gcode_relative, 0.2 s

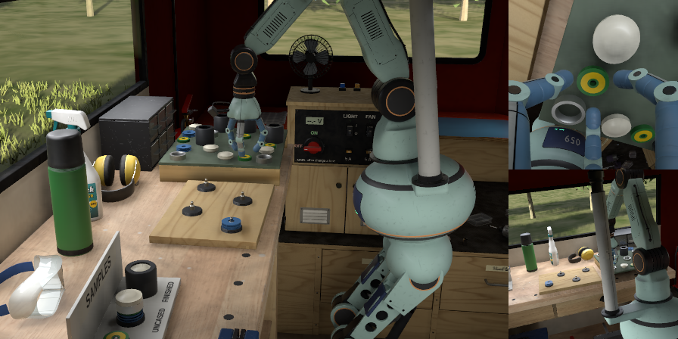R 386 45 92, 0 -1 -100, -10 -99 1, 49, tips 0 -32 147, 28 16 146, -28 16 146. Base. Camera 184 1693 609, 10 -94 -33, -99 -11 0

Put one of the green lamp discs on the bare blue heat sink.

G91 G1 X0.1 Y0.1 Z-13.2 A0.0 B0.0 C0.0 S49.1
